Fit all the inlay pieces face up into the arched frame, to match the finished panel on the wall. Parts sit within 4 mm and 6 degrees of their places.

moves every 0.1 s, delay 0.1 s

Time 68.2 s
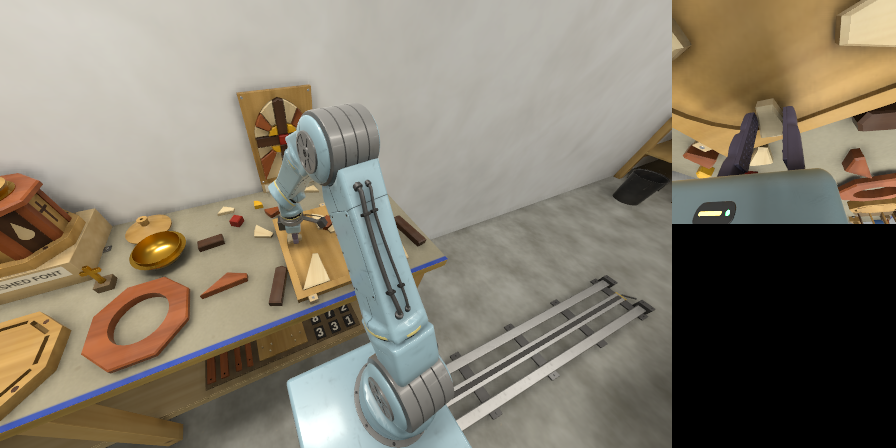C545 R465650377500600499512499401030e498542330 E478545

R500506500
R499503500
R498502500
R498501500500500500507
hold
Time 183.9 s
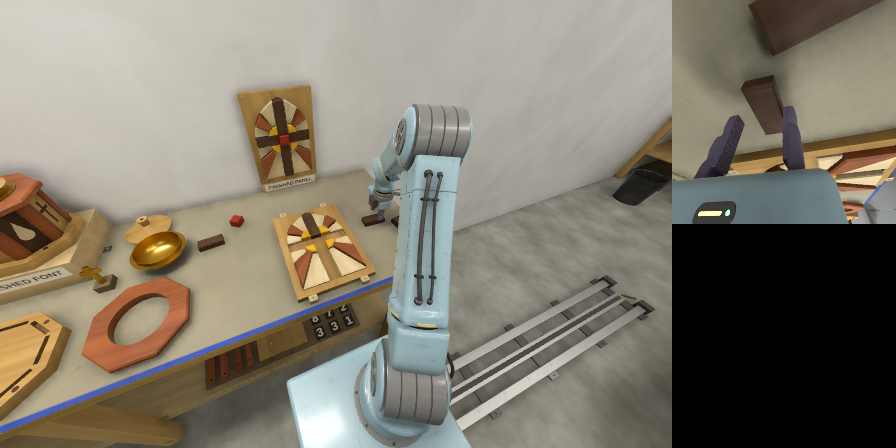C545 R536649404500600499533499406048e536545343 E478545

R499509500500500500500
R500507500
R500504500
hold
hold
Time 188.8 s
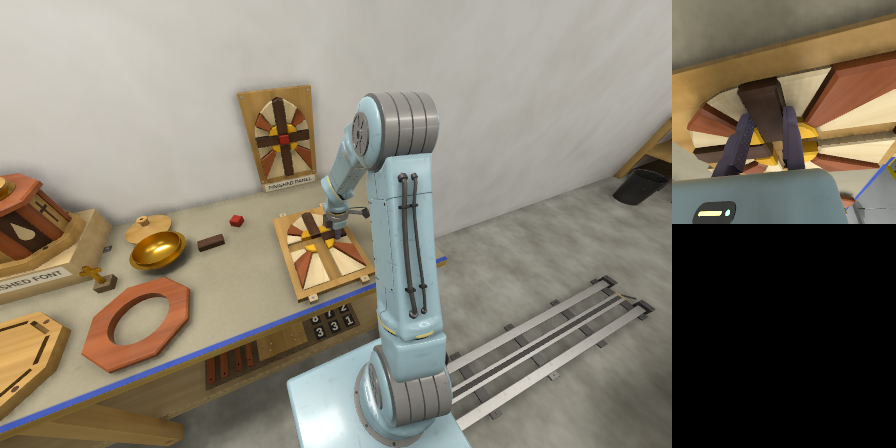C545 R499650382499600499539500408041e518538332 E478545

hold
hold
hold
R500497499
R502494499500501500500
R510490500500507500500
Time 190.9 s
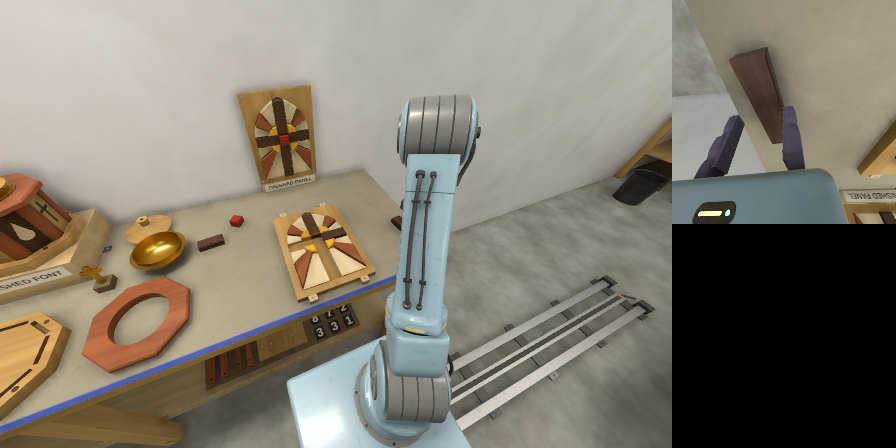C545 R559647389500600499414500449048e535540336 E478545

hold
R500500500
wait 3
R499502503
R498504506
R497507507
R497508506
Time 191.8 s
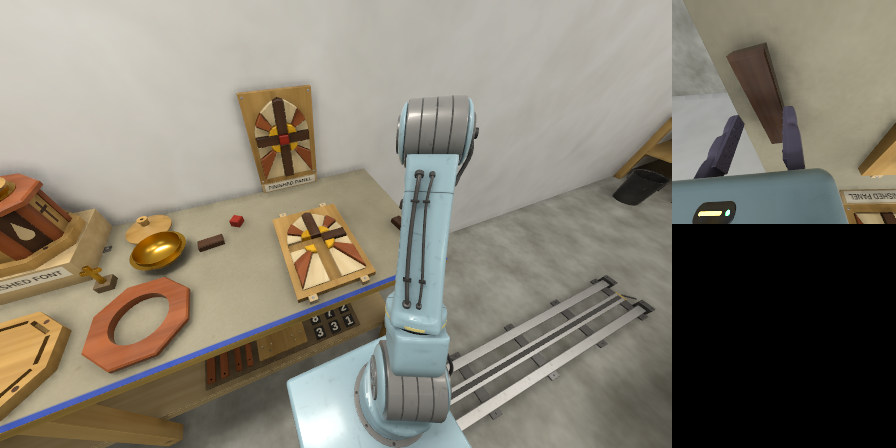C545 R558648391500600499414500449048e534541338 E478545

R498509504
R499510502
R500508500
R500504500500500501460
R500501500500500500460
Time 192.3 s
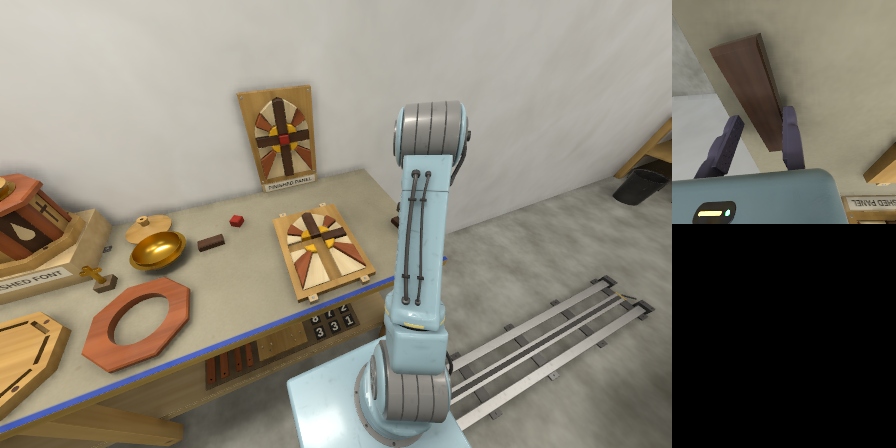C545 R557653392500600499414499449048e535543341 E478545

R500500500500500500460
R500500500500500500462
hold
R500500500
hold
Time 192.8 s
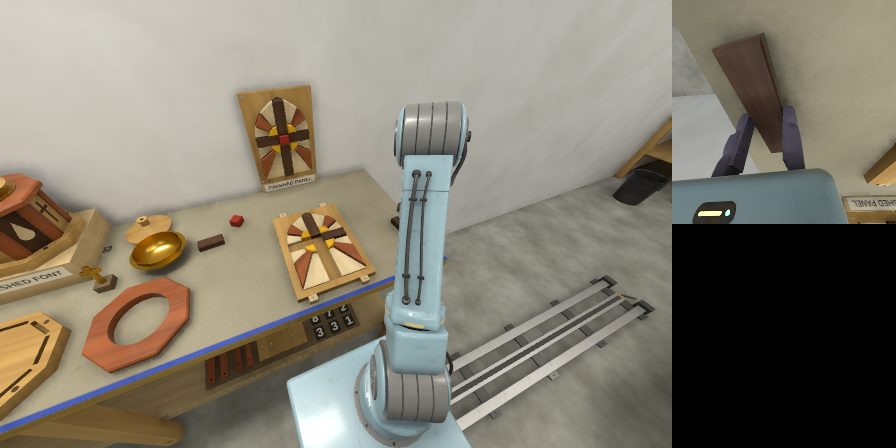C545 R558653392500600499414499449034e535543341 E478545

R499496500
R498491499
R491481495
R481474491500501500500
R466475484500502500500
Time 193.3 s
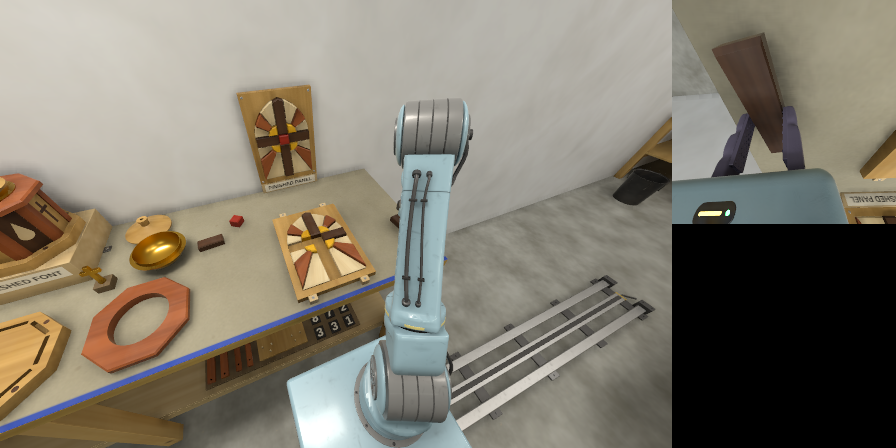C545 R556649391500600499414499449034e533541337 E478545

R454482478500503500500
R446490474500503500500
R442496472500503500500
R442500472500503500500
R441500472500503500500
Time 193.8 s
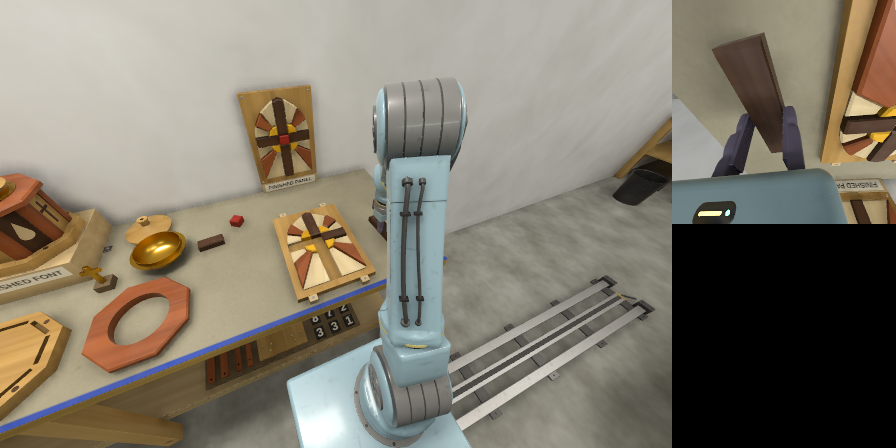C545 R531640379500600500411500454034e522532322 E478545

R442500473500503500500
R441500472499503501500
R446500474499503501500
R449501475500503500500
R461503481500502500500
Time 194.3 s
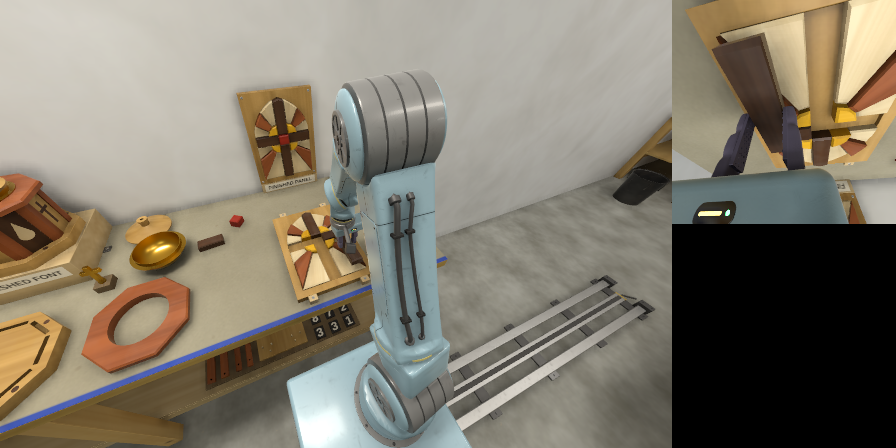C545 R500641364500600499409500459034e510528311 E478545

R475504488
R488503495500501501500
R495501499
R499500500
hold
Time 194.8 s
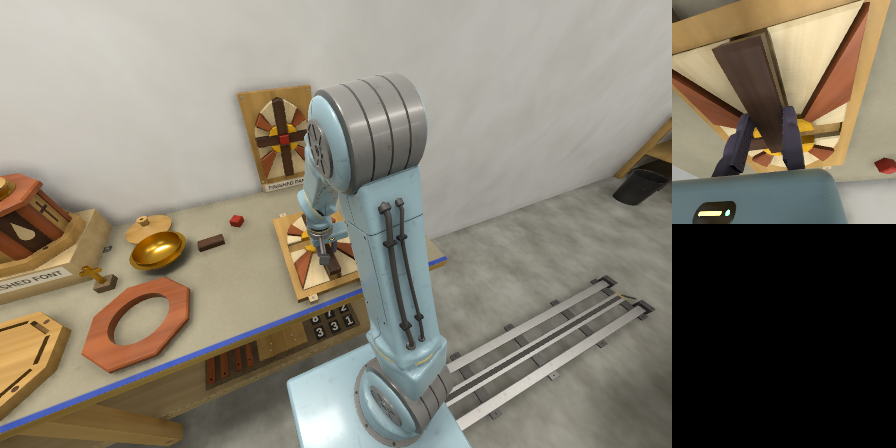C545 R488642358500600499408499461034e506529309 E478545

hold
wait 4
R500502501500500499500
R500505501
R500507501
R500507500
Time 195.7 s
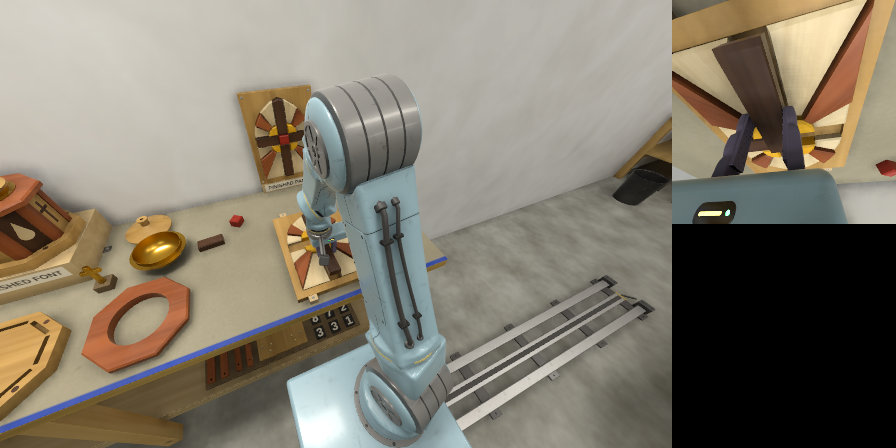C545 R488644358500600499408500461034e504529310 E478545

R500506500
R500506500
R500506500
R500507500e494503503
R501507500
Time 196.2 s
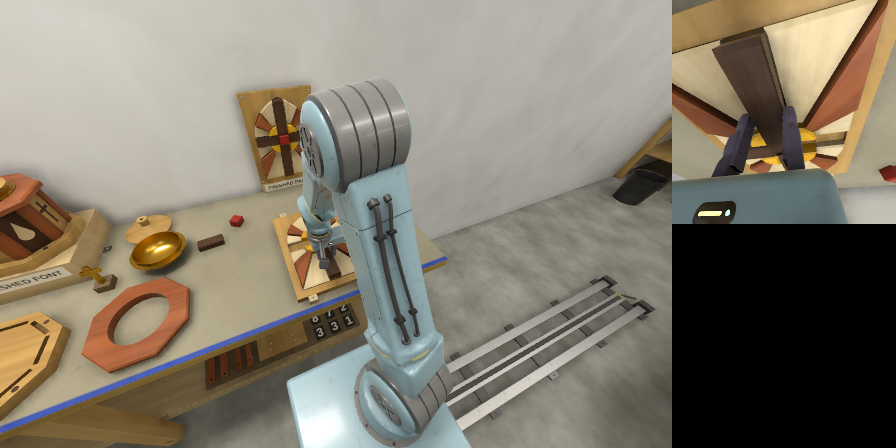C545 R487647358500600499408500461034e503531312 E478545

R500506500
R500504500
R500503499
R500502498
R500501498500500500510
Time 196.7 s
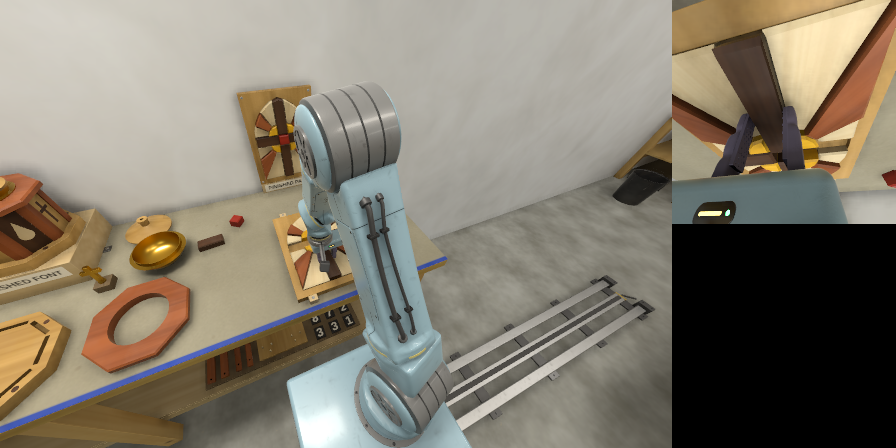C545 R488650358500600499408500461034e501532314 E478545

R500500499500500500506
hold
hold
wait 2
R499498500
R496495500500498500500
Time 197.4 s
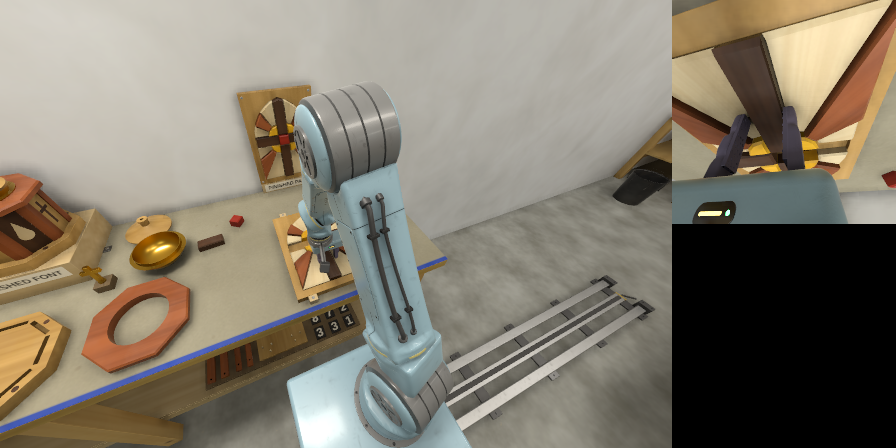C545 R487650357500600499408500461040e501532313 E478545

R489490501500494500500
R479488504500489500508
R463491508500481500500
R449496510500474500500
R441500511500470500500
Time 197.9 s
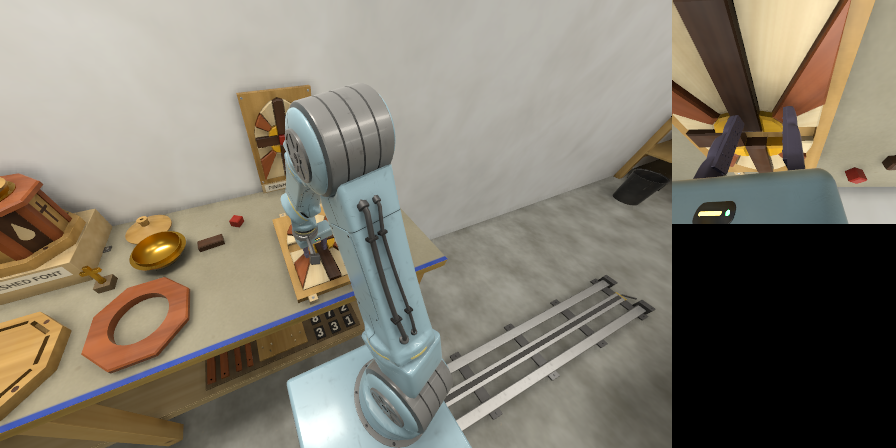C545 R475645360501600499419500441048e499532312 E478545

R439500511500468500500
R437500512500467501500
R435500513500467501500
R436501513500467500500
R437501512500467500500
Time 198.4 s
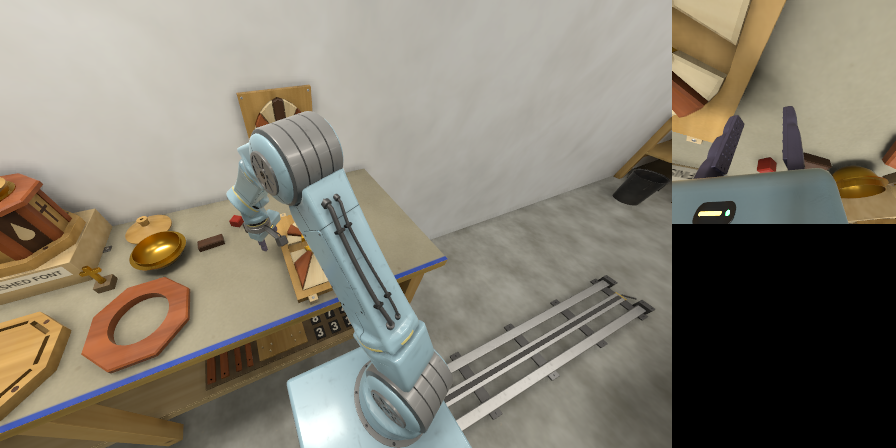C545 R437645367501600499475500403048e482545322 E478545

R437500512500467501500
R437500512500468501500
R441501512500470501500
R447502511500472501500
R460504509500478500500
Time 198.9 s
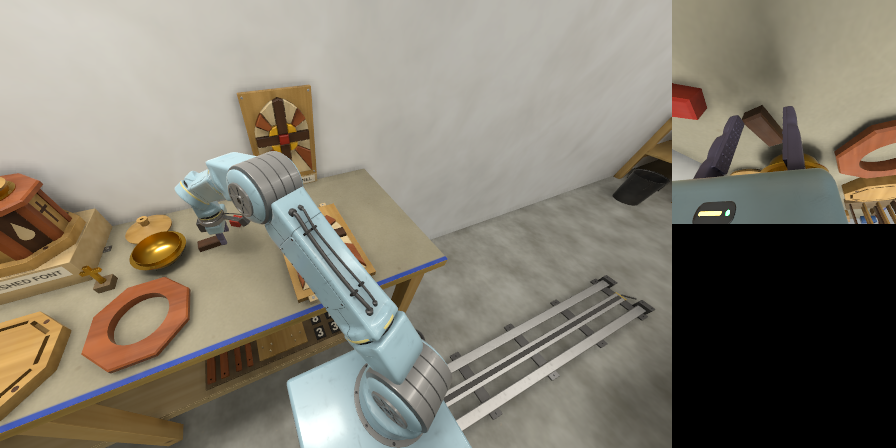C545 R404645373500600499533499406048e467564331 E478545

R472505506500485500500
R485505504500492501500
R495503502
R499501500
hold
